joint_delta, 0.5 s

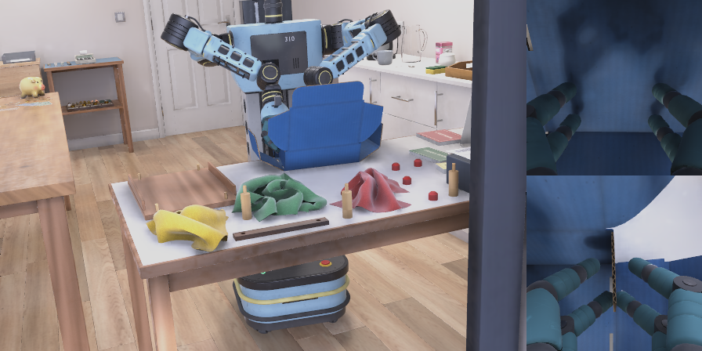R joints 112 27 -127 108 -115 55 1, 545 -97 65, 53 1 -85, 1 -100 0, 26, tips 19 -21 131, 19 21 131, -19 7 128, -19 -7 128. L joints 102 17 -118 91 -79 66 -21, 471 42 22, 1 0 -100, 1 -100 0, 71, tips 18 44 131, 19 -44 131, -19 -43 131, -19 44 131. Torso joints 589. Base. Camera 2248 -413 491, -95 14 -28, 17 98 -7

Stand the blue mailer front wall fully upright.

R484497492518469503535501t500500500i500500500m500489494r500511495 L676660481763361491639504t500501500i500498500m500498500r500500500 B500500500
